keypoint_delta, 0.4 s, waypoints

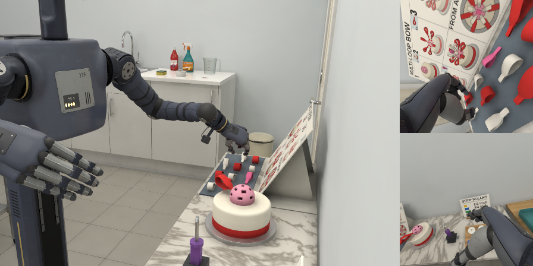R -205 225 546, 44 64 63, 82 0 -57, 96, tips 15 -12 123, 21 106 124, 4 106 125, -13 107 122, -28 104 102. L 164 471 1317, 18 82 54, -95 0 32, 18, tips 15 -24 124, 16 -70 126, 6 -43 74, -10 -40 66, -22 -39 59. Base. Camera 545, 1 29 96, 100 -2 0

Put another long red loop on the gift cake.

R500500500t500500500i500500500m500500500r500500500l500500500 L500525501506499500497499502t500500500i499500500m500500500r500500499l500500500
